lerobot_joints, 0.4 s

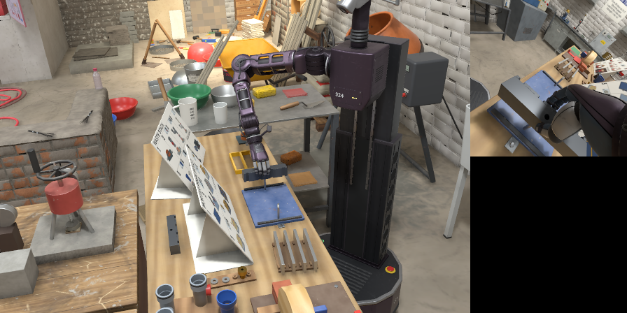R joints 79 73 -122 114 82 -21 -17, 362 -229 108, -9 -2 -100, 56 82 -6, 28, tips 15 22 104, 21 63 106, 4 62 105, -10 56 102, -23 59 91. Torso joints 763. Base. Camera 1607 711 1031, -66 -58 -48, -63 77 -6
{"j1.pos": 78.8, "j2.pos": 72.5, "j3.pos": -121.8, "j4.pos": 113.9, "j5.pos": 81.6, "j6.pos": -21.3, "j7.pos": -16.9, "grip.pos": 34, "thumb_x.pos": 15.4, "thumb_y.pos": 22.1, "thumb_z.pos": 103.9, "index_x.pos": 20.6, "index_y.pos": 62.8, "index_z.pos": 105.9, "middle_x.pos": 3.9, "middle_y.pos": 62.2, "middle_z.pos": 105.1, "ring_x.pos": -10.2, "ring_y.pos": 55.7, "ring_z.pos": 101.6, "little_x.pos": -22.6, "little_y.pos": 59.2, "little_z.pos": 91.2, "t1.pos": 763.1, "forward.pos": 0.0, "left.pos": 0.0, "turn_left.pos": 0.0}

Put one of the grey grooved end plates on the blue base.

{"j1.pos": 78.3, "j2.pos": 72.3, "j3.pos": -121.8, "j4.pos": 113.3, "j5.pos": 82.2, "j6.pos": -20.8, "j7.pos": -17.7, "grip.pos": 16, "thumb_x.pos": 18.6, "thumb_y.pos": 62.7, "thumb_z.pos": 80.1, "index_x.pos": 17.3, "index_y.pos": 34.7, "index_z.pos": 95.1, "middle_x.pos": 4.2, "middle_y.pos": 49.9, "middle_z.pos": 100.9, "ring_x.pos": -9.7, "ring_y.pos": 50.1, "ring_z.pos": 99.8, "little_x.pos": -22.4, "little_y.pos": 56.9, "little_z.pos": 91.0, "t1.pos": 763.7, "forward.pos": 0.3, "left.pos": 0.1, "turn_left.pos": 0.0}
